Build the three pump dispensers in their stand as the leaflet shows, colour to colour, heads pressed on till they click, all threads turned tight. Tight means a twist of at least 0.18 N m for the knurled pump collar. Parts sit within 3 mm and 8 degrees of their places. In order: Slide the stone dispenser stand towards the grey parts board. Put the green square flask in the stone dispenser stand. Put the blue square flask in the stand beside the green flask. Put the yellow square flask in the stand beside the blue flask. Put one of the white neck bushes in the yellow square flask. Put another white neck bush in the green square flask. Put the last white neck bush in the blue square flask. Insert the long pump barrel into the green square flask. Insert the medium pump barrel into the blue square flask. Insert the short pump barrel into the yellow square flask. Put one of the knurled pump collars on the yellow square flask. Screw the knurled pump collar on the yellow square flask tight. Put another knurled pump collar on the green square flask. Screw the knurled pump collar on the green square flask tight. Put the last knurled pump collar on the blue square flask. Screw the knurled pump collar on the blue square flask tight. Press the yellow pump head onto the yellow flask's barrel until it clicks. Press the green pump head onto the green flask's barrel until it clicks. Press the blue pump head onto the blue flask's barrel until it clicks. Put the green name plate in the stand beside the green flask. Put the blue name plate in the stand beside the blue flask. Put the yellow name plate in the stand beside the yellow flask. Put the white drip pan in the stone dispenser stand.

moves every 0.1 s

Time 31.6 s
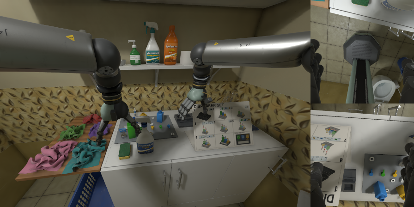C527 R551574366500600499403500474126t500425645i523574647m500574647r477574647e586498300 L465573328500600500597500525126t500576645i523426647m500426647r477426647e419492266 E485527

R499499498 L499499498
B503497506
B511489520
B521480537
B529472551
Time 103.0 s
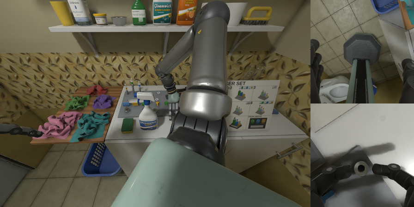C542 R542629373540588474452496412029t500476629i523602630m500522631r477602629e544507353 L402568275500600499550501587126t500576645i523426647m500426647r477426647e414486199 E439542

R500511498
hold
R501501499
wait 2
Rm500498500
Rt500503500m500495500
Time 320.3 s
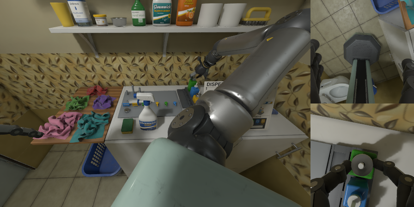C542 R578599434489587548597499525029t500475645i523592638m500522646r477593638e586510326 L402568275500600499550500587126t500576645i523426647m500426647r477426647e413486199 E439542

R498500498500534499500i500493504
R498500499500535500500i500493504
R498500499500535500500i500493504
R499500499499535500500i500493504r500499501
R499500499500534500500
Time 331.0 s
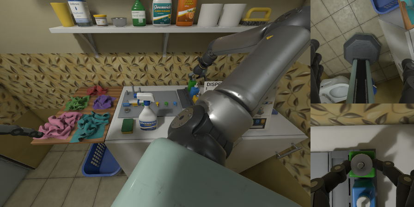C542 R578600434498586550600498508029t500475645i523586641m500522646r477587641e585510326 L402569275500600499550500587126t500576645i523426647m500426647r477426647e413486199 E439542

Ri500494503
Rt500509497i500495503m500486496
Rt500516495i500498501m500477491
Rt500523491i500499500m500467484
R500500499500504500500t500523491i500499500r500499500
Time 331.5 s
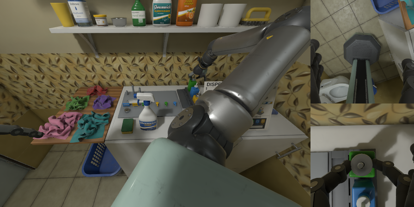C542 R578600434498586550600498507028t500476644i523580644m500521646r477585642e585510326 L402568275500600499550500587126t500576645i523426647m500426647r477426647e413486199 E439542

R500500499500509500500t500523491i500498501m500467484
R500500498500513500500r500498501
R499500499500515500500i500498501r500496502
R499500499500516500500
R500500499500517500500
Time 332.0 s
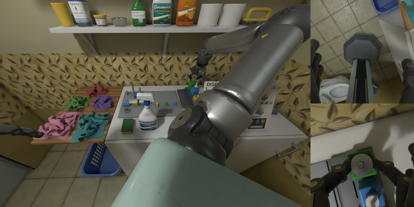C542 R578600434512586549598498481027t500476644i523578645m500521646r477581644e583509329 L402568275500600499550500587126t500576645i523426647m500426647r477426647e413486199 E439542

R500500499500517501500
R500500499500518501500r500498501
R500500499500518500500
R499500499500517500500
R499500500500517500500
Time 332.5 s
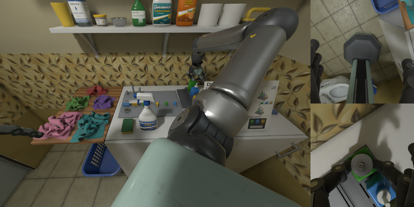C542 R578600434526586543587498450027t500476644i523578645m500521646r477579645e578510335 L402568275500600499550500587126t500576645i523426647m500426647r477426647e414486199 E439542

R500500500500517500500e489510517
R500500499500516500500
R500500499500514500500
R501499499500495500500
hold
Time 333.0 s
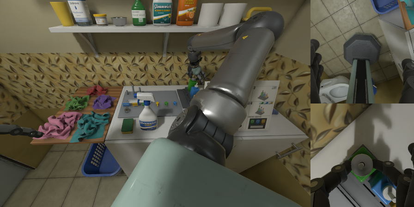C542 R578600434532586540581497441027t500476644i523578645m500521646r477579645e575512339 L402568275500600499550500587126t500576645i523426647m500426647r477426647e414486199 E439542

hold
hold
hold
Rt500513496m500480493
Rt500501500m500498500
Rt500499500m500501500
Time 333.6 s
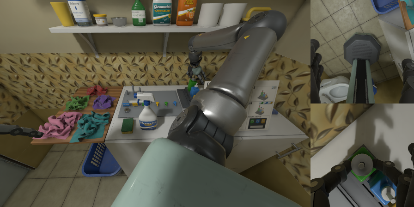C542 R578600434531586540581498442031t500475645i523578645m500523647r477579645e576512339 L402568275500600499550500587126t500576645i523426647m500426647r477426647e414486199 E439542

hold
Rt500499500
Rm500500499
Rt500496500m500503500
Rm500504500
Rm500503500
Ri500502499r500502499
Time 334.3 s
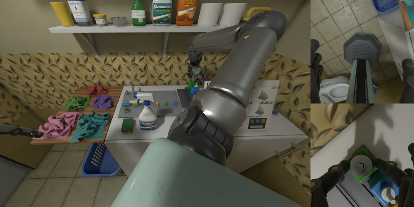C542 R578600434531586540581498442038t500471645i523578645m500527646r477579645e576512338 L402568275500600499550500587126t500576645i523426647m500426647r477426647e414486199 E439542

R500498498500495500500i500513493m500501500r500512493
R501498498500485500500i500514492r500514492
R502497498500475501500i500514492m500501500r500515491
R502498497500468501500i500513491r500513491
R502498497500467500500i500510492r500509492
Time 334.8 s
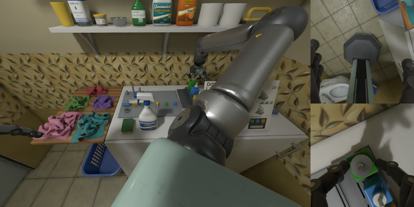C542 R578600434516587547596498472040t500470645i523596635m500528646r477596635e581509331 L402568275500600499550500587126t500576645i523426647m500426647r477426647e414486199 E439542

R502499498500470500500r500506495
R502499499500478500500i500504496r500504496
R501499499501489500500i500502498
hold
Rr500503498
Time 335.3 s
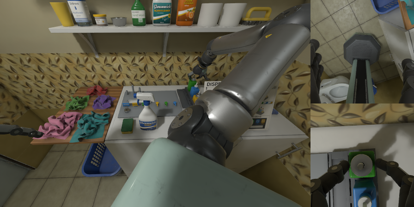C542 R578600434500587550600498505040t500470645i523597634m500528646r477600632e584509327 L402568275500600499550501587126t500576645i523426647m500426647r477426647e413486199 E439542

Ri500503498
hold
Rt500501500i500506495
Rt500504500m500496500
hold
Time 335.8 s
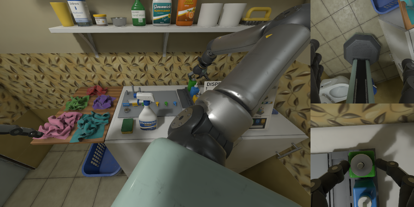C542 R578600434500586550600498505039t500471645i523602630m500527646r477602629e584509327 L402568275500600499550500587126t500576645i523426647m500426647r477426647e413486199 E439542

Rt500504500i500501499
Rt500504500m500496500
Rt500501500
Rt500503499m500495499
Rt500512496i500499501m500482494r500496504
Rt500520493i500496504m500471488r500494505
